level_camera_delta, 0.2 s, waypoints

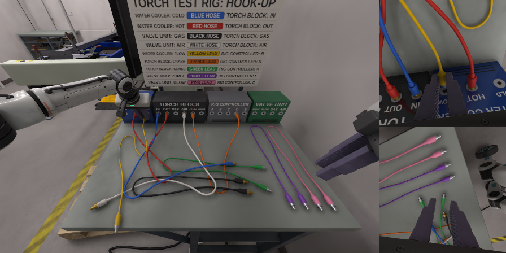R 334 304 193, -17 98 10, -51 0 -86, 27. L -221 410 550, 1 89 46, -100 0 1, 14. Base. Head -2 41. Camera 485, 0 65 76, 100 0 0

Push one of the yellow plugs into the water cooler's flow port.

R500500500500501500500 L500500500500501500486 B500500500
